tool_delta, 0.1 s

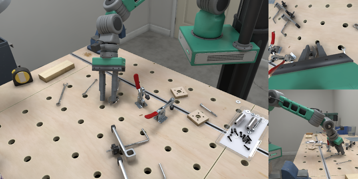R -102 540 651, -4 82 -57, -97 11 23, 31. Camera 566, -1 61 79, 100 1 0

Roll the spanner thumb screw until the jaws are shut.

R493501503
